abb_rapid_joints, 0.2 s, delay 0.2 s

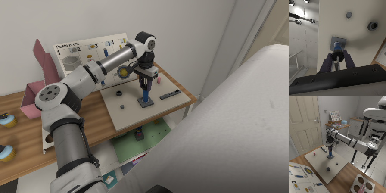R joints 5 96 79 87 85 101 169, 605 -423 987, 0 -1 -100, 99 12 0, 35. Torso joints 613. Camera 230 -57 1410, 53 -51 -68, -69 -72 0
MoveAbsJ [5.4,95.8,78.9,87.2,84.7,101.0,169.3], vmax, fine, tool0;
g_MoveTo 35.1;
Set_torso [613.0];

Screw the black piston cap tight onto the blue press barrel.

MoveAbsJ [5.3,96.4,79.7,87.3,84.0,100.2,147.1], vmax, fine, tool0;
g_MoveTo 67.1;
